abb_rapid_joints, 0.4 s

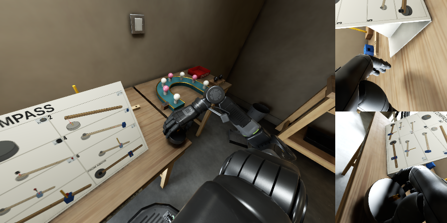R joints -17 60 39 127 113 -83 -52, 299 -308 59, 9 20 -98, 24 95 22, 82, tips 16 -1 125, 21 96 125, 4 96 126, -12 90 122, -28 92 108. L joints -7 60 33 127 85 -73 -55, 403 369 66, 46 16 -87, -40 92 -4, 96, tips 15 12 123, 21 -106 124, 4 -106 125, -13 -107 122, -28 -104 102. Torso joints 200. Base. Head -41 38. Camera 125 -57 469, 51 -52 -69, -65 -76 9
T_ROB_R: MoveAbsJ [-16.7,59.8,39.2,127.1,113.1,-83.4,-52.3], vmax, fine, tool0;
T_ROB_R: g_MoveTo 81.6;
T_ROB_R: Set_thumb [15.6,-0.6,124.8];
T_ROB_R: Set_index [20.8,96.5,125.2];
T_ROB_R: Set_middle [3.6,95.7,125.6];
T_ROB_R: Set_ring [-12.4,90.3,121.6];
T_ROB_R: Set_little [-27.7,91.7,108.0];
T_ROB_L: MoveAbsJ [-7.0,59.6,33.1,126.5,85.4,-72.5,-55.1], vmax, fine, tool0;
T_ROB_L: g_MoveTo 96.0;
T_ROB_L: Set_thumb [15.0,12.0,123.1];
T_ROB_L: Set_index [21.1,-105.7,124.2];
T_ROB_L: Set_middle [4.0,-106.2,125.3];
T_ROB_L: Set_ring [-12.6,-106.9,121.5];
T_ROB_L: Set_little [-28.1,-104.4,102.2];
Set_torso [200.3];
Set_base [0.0,0.0,0.0];
Set_head [-40.9,37.8];

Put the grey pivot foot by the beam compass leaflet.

T_ROB_R: MoveAbsJ [-3.2,72.9,18.4,126.2,120.6,-76.4,-64.0], vmax, fine, tool0;
T_ROB_R: g_MoveTo 67.1;
T_ROB_R: Set_thumb [16.2,39.4,121.4];
T_ROB_R: Set_index [20.4,69.9,125.2];
T_ROB_R: Set_middle [4.6,81.3,124.6];
T_ROB_R: Set_ring [-12.4,90.6,121.6];
T_ROB_R: Set_little [-27.6,91.8,108.0];
T_ROB_L: MoveAbsJ [-7.1,59.5,33.1,126.5,85.4,-72.5,-55.3], vmax, fine, tool0;
T_ROB_L: Set_thumb [15.0,11.9,123.1];
Set_base [-0.1,0.2,0.0];
